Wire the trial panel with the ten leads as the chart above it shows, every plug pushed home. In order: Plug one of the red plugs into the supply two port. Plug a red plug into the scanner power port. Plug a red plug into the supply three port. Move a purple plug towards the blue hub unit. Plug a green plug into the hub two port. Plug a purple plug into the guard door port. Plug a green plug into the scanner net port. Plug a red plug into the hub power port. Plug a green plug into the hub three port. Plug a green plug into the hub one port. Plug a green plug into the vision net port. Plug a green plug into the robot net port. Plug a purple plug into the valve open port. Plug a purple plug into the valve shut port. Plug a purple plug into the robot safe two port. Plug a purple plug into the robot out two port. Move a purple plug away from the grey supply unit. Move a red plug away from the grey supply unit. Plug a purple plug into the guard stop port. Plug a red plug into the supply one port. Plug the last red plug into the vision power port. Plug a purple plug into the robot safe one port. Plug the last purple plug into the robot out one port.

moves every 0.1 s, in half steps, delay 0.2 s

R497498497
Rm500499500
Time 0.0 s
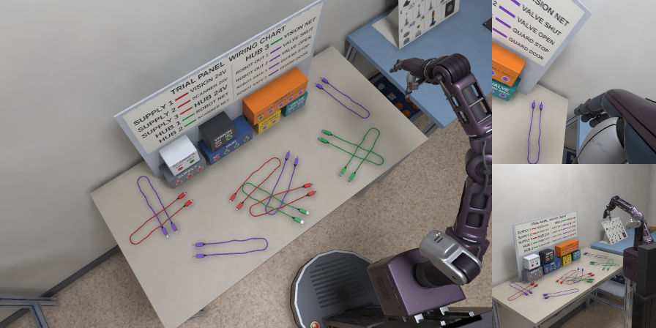C567 R616719407500600500474500596080t513490603i518589604m503590605r489590602l476588586e655708335

Ri498500500m500484499r500491501l500498501
Ri496500500m500463488r500464495l502480506
Ri496500500m501454468r502447472l505455497
Rm502466464r502458456l506449473
Rm501486475r502482464l503470461
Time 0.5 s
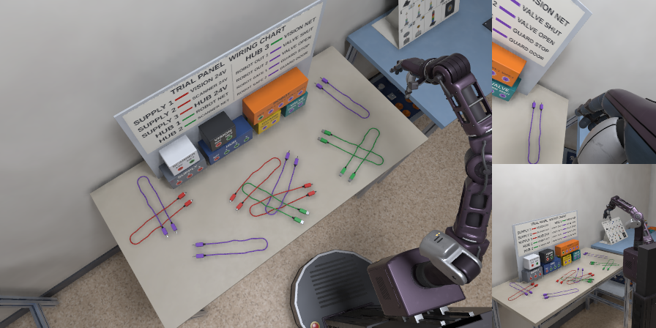C567 R616719407500600500474500596077t513490603i516589604m503570603r489575603l477581589e655708335

Rl501492470
Rm500499494l500500489
Rt500501500i499498500r500501496l501500496
R498498496t500511501i499488501
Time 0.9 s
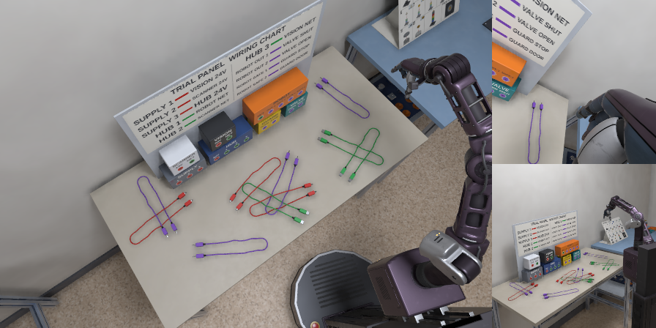C567 R616719407500600500474500596060t513489603i513588604m505537567r491533559l482533554e655708335

R498494496t500515501i500488501
R498492496t500514501i500490500e490496496
Rt500512500i500491499
R497496497t500513500i500490500
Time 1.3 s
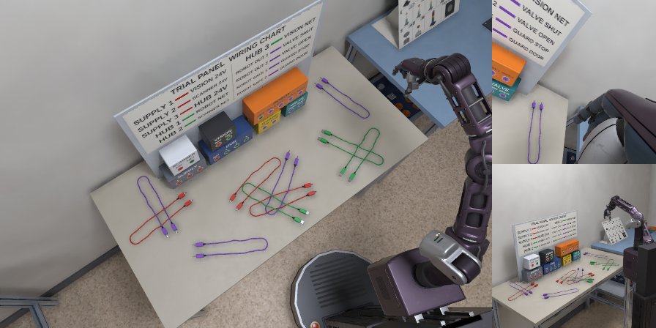C567 R616719406500600500474500596044t513499604i513576606m505536563r492534556l482533551e654708335

Rt500512500i500489500
Rt500504500i500496500m500500499l500500499
Rt501515497i502484497m500500498r500500498l500500498
Rt500501500i500498500m500501500r500499500l500500499
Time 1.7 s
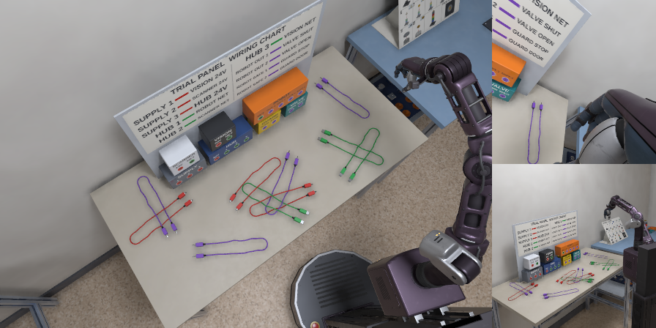C567 R616718406500600500474500596023t513515605i513565606m505536563r492534556l482533550e653708335

R496498495t501512497i501486497m500500499r500500499
Rt499496501i499504501m500500501r500500501l500500501
R496498495
hold
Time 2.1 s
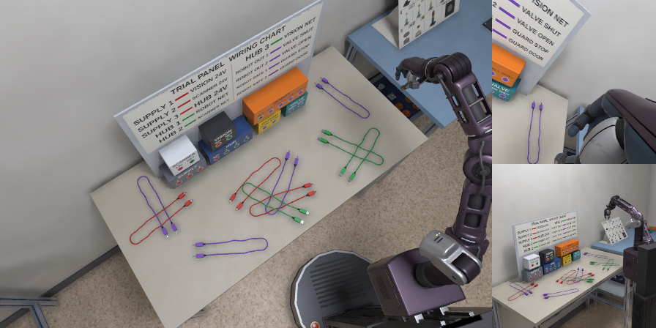C567 R616718406500600500474500596010t513523604i514555605m505536562r492533555l482533549e653708335

hold
hold
R497492497e499494498
R497480497e499480498
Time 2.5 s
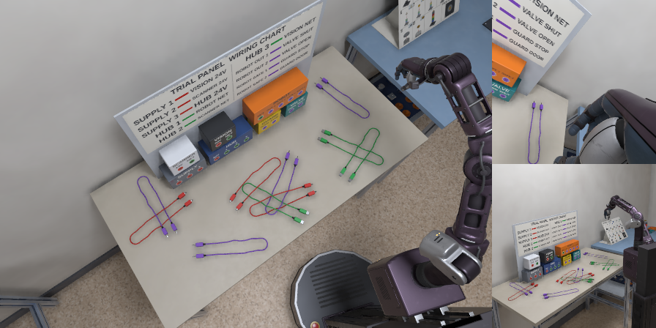C567 R616718406500600500474500596016t512519605i513559605m505536562r492534555l482533550e653708335

R498462496e498464501
R498448496e492458501
R498442496e485454500
R497444499e484454498
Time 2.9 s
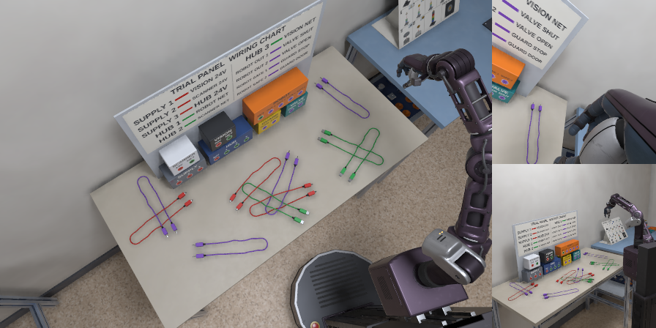C567 R616713406500600500474500596016t512519605i513559605m505536562r492534555l482533550e653705334

R497450497e493452499
R497460497e514456503
R499476498e524464501
R499492498e515480500
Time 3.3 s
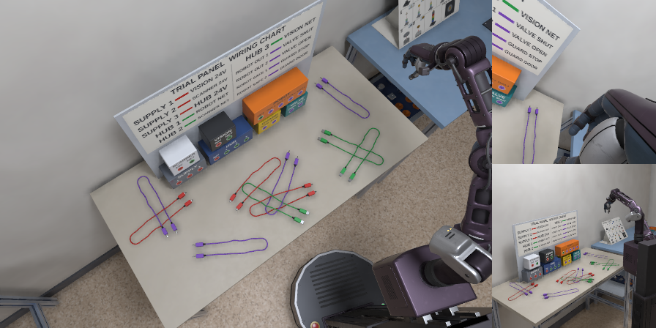C567 R616703406500600500474500596016t512519605i513559605m505536562r492534555l482533550e650696334

hold
hold
hold
hold
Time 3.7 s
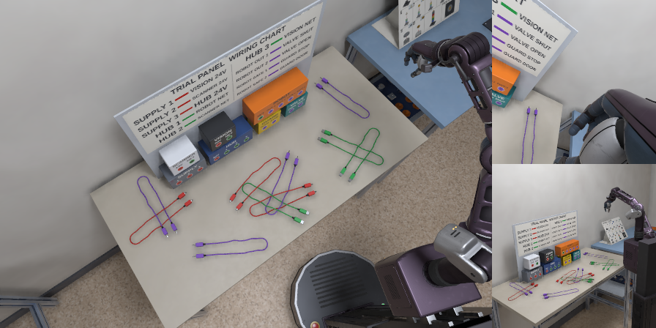C567 R616701406500600500474500596016t512519605i513559605m505536562r492534555l482533550e653691334

B501501502
B503504510
B506510522
B510517536
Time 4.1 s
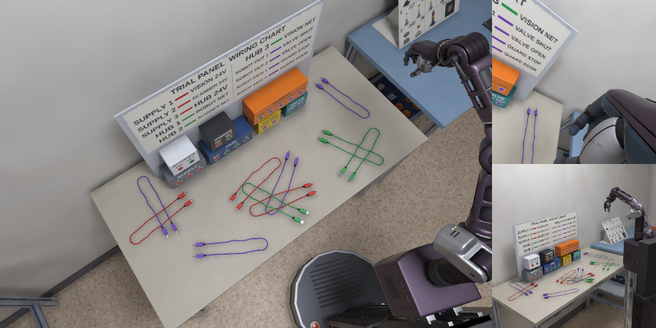C567 R615701406499600500473500596016t512519605i513559605m505536562r492534555l482533550e653691334

B514523549
B517527560
B519531568
B520534573
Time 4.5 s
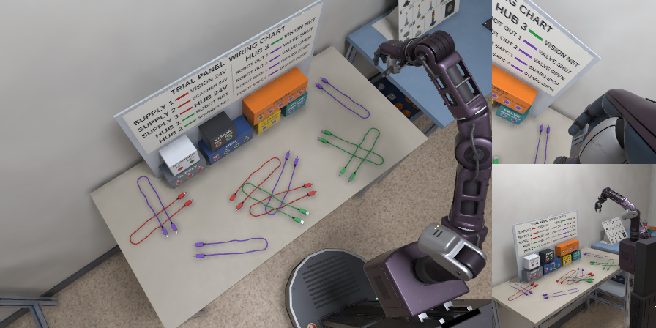C567 R589701406500600500462500593016t512519605i513559605m505536562r492534555l482533550e638691339

B521535577
B521536579
B521536577
B520534572
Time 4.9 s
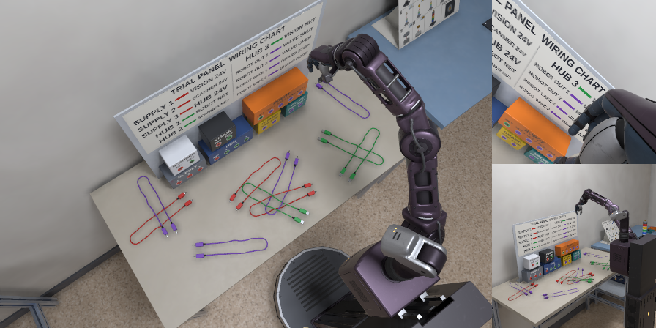C567 R542701400500600500443500582016t512519605i513559605m505536562r492534555l482533550e605691344

B518530566
B515525556
B513521546
B510515533
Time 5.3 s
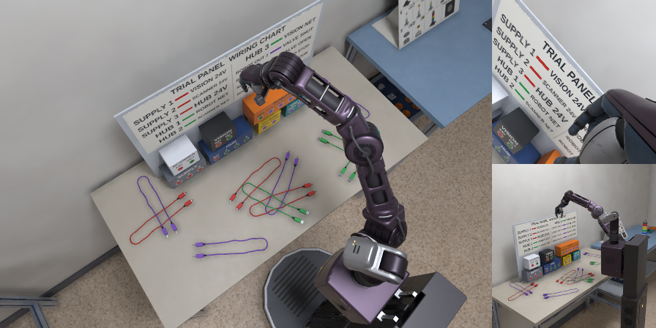C567 R495701382500600500427500568016t512519605i513559605m505536562r492534555l482533550e565691340

B506509519
hold
hold
hold
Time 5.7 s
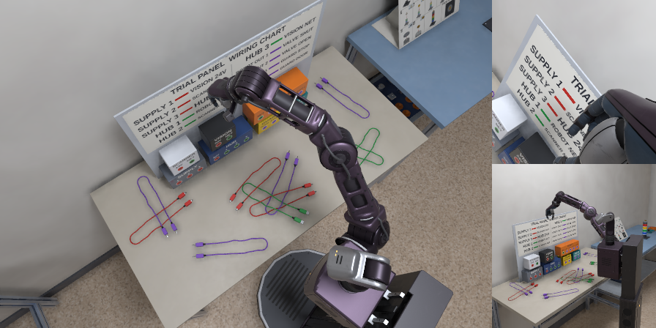C567 R482701374500600500422500563016t512519605i513559605m505536562r492534555l482533550e555691338

hold
hold
hold
hold
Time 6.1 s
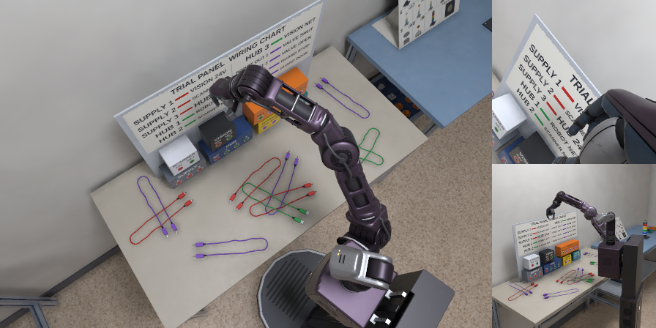C567 R483701375500600500422500563016t512519605i513559605m505536562r492534555l482533550e555691338

hold
hold
hold
R500516496499500503500
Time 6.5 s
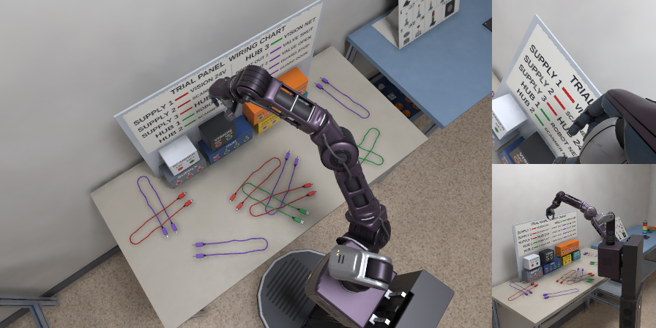C567 R483701375500600500422500563016t512519605i513559605m505536562r492534555l482533550e555691338

R503538492496500506500e549496530
R506572489493498509500e576504553
R509596485491496515500e585520571
R510614481490496517500e583540581
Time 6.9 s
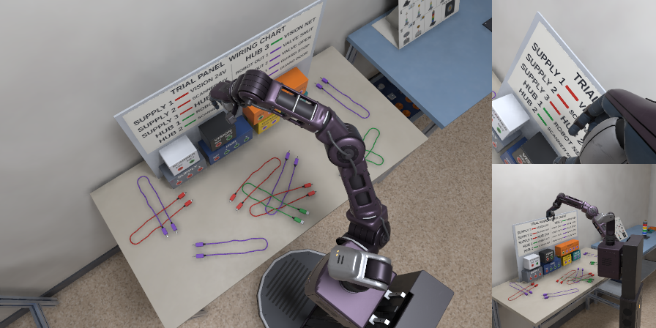C567 R483708374497600497422499563016t512519605i513559605m505536562r492534555l482533550e563691343

R509620479488496518500e570552575
R509624479485496517500
R509624479485494515500
R511624478485496515500e539562553
